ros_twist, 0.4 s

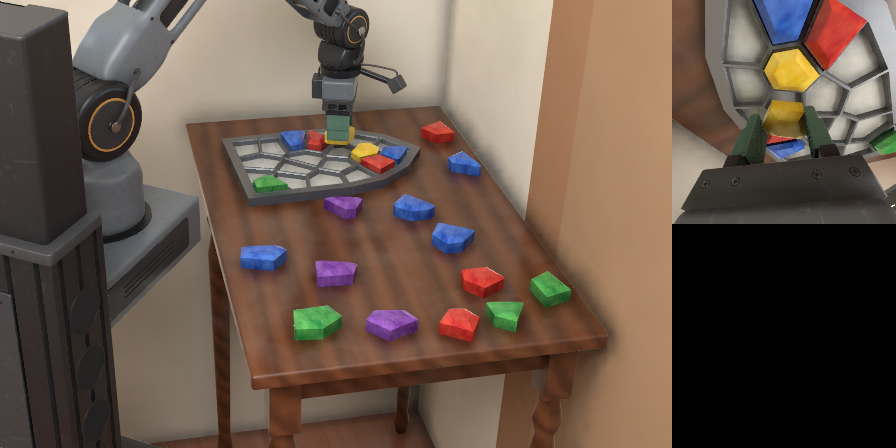R 535 -190 839, 0 -1 -100, -96 -28 0, 48. Base. Camera -1126 -833 1680, 81 31 -50, 38 -93 3

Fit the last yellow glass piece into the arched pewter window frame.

twist: {linear: {x: 0.001, y: 0.001, z: -0.011}, angular: {x: 0.00, y: 0.00, z: 0.00}}
gripper: {position: 0.040}
cmd_vel: {linear: {x: 0.000, y: 0.000}, angular: {z: 0.000}}
